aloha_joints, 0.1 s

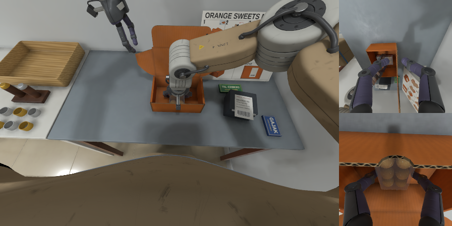R joints 95 -12 -118 79 -63 -12 92, 437 -17 830, 34 0 -94, 0 100 0, 76, tips 0 -48 146, 0 44 147. L joints 122 5 -133 57 -58 54 -30, 513 157 1044, 0 -21 -98, 100 1 0, 27, tips 0 22 146, 0 -22 147. Torso joints 492. Base. Head 3 63. Camera 86 4 1341, 45 2 -89, 4 -100 0
[2.136, 0.083, -2.328, 0.999, -1.015, 0.948, -0.527, 0.22, 0.000, 0.022, 0.146, 0.000, -0.022, 0.147, 1.656, -0.210, -2.060, 1.375, -1.096, -0.201, 1.605, 0.60, 0.000, -0.048, 0.146, 0.000, 0.044, 0.147, 0.492, 0.000, 0.000, 0.000, 0.044, 1.103]

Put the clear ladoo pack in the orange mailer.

[2.136, 0.083, -2.328, 0.999, -1.015, 0.948, -0.527, 0.22, 0.000, 0.022, 0.146, 0.000, -0.022, 0.147, 1.655, -0.209, -2.061, 1.375, -1.094, -0.202, 1.604, 0.69, 0.000, -0.051, 0.146, 0.000, 0.051, 0.147, 0.492, 0.000, 0.000, 0.000, 0.044, 1.103]
